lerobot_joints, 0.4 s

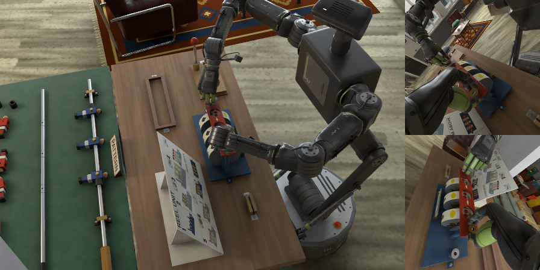R joints 107 63 -108 116 97 -47 -3, 443 -187 1026, -1 -1 -100, 59 81 -1, 17, tips 12 31 123, 23 60 124, 6 66 125, -10 40 59, -21 39 54. L joints 95 28 -97 75 132 -76 -78, 484 65 1027, 0 -1 -100, 48 88 -1, 17, tips 18 -32 123, 24 -64 125, 5 -64 124, -9 -40 59, -21 -39 54. Torso joints 456. Base. Camera 884 1036 2392, -19 -60 -77, -94 35 -4
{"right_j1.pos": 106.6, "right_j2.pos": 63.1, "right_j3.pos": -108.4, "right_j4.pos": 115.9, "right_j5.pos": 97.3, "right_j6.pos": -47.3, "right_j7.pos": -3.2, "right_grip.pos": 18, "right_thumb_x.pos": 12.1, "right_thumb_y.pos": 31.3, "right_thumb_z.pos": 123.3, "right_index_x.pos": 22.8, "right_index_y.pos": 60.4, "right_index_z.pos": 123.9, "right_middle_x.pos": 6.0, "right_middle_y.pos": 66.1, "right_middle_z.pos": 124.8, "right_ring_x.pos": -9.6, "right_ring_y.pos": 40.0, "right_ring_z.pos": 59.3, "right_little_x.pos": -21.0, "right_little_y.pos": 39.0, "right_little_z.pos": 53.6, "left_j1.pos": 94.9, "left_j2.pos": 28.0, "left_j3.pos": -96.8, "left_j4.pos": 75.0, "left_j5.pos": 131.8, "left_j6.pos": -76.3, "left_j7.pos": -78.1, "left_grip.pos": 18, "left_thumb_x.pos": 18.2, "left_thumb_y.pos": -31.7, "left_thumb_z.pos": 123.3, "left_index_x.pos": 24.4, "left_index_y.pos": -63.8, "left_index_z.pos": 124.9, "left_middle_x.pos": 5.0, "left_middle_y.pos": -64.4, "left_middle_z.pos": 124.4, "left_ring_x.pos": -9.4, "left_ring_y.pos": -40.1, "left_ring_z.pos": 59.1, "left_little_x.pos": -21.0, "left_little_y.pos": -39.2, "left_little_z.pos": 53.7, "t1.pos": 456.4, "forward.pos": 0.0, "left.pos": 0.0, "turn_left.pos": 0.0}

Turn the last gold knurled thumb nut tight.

{"right_j1.pos": 108.8, "right_j2.pos": 63.2, "right_j3.pos": -110.3, "right_j4.pos": 121.7, "right_j5.pos": 81.0, "right_j6.pos": -48.5, "right_j7.pos": 24.1, "right_grip.pos": 2, "right_thumb_x.pos": 19.2, "right_thumb_y.pos": 59.6, "right_thumb_z.pos": 112.0, "right_index_x.pos": 21.8, "right_index_y.pos": 51.3, "right_index_z.pos": 120.8, "right_middle_x.pos": 5.5, "right_middle_y.pos": 49.4, "right_middle_z.pos": 118.2, "right_ring_x.pos": -9.6, "right_ring_y.pos": 41.1, "right_ring_z.pos": 57.2, "right_little_x.pos": -21.0, "right_little_y.pos": 40.0, "right_little_z.pos": 52.3, "left_j1.pos": 94.4, "left_j2.pos": 22.2, "left_j3.pos": -96.5, "left_j4.pos": 66.6, "left_j5.pos": 133.1, "left_j6.pos": -87.4, "left_j7.pos": -92.4, "left_grip.pos": 1, "left_thumb_x.pos": 15.7, "left_thumb_y.pos": -58.2, "left_thumb_z.pos": 112.2, "left_index_x.pos": 22.0, "left_index_y.pos": -48.5, "left_index_z.pos": 119.7, "left_middle_x.pos": 5.2, "left_middle_y.pos": -51.6, "left_middle_z.pos": 119.1, "left_ring_x.pos": -9.9, "left_ring_y.pos": -41.5, "left_ring_z.pos": 56.6, "left_little_x.pos": -21.2, "left_little_y.pos": -41.0, "left_little_z.pos": 50.9, "t1.pos": 456.6, "forward.pos": 0.0, "left.pos": -0.1, "turn_left.pos": 0.0}
